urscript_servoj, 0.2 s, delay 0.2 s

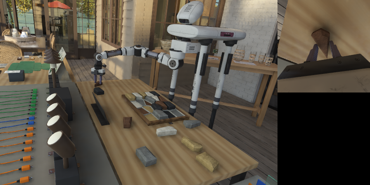R joints 60 99 -106 65 105 -79 134, 804 -315 31, 0 0 -100, -74 67 0, 39. Torso joints 584. Base. Camera 1189 1297 564, -41 -84 -35, -91 41 8
servoj([1.0502, 1.7303, -1.8568, 1.1327, 1.8404, -1.3832, 2.3406])
rq_move(165)
set_torso([0.584])
set_base([0.000, 0.000, 0.0000])

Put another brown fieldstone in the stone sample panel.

servoj([1.0576, 1.7641, -1.8247, 1.1392, 1.8547, -1.4247, 2.3425])
rq_move(192)
set_base([0.000, 0.000, 0.0001])
